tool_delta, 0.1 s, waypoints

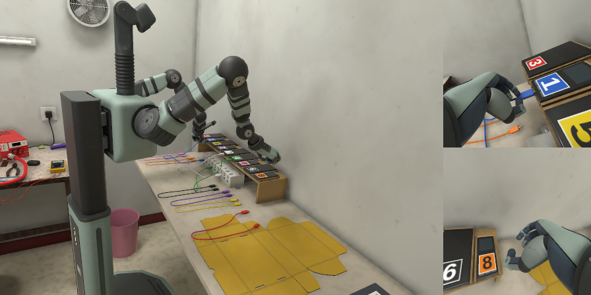R 230 445 1117, 13 87 48, 96 1 -27, 14, tips 14 21 90, 14 58 92, 6 36 62, -8 34 55. L -74 544 1595, 36 89 29, 63 -1 -78, 0, tips 12 -31 90, 16 -46 91, 5 -36 60, -8 -34 54. Base. Camera 647, 3 33 94, 100 -8 0

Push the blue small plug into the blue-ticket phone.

R501502502500500500500t500500500i500500500m500500500r500500498 L510503506502501497500t503499500i500501500m500500499r500500501 B500500500
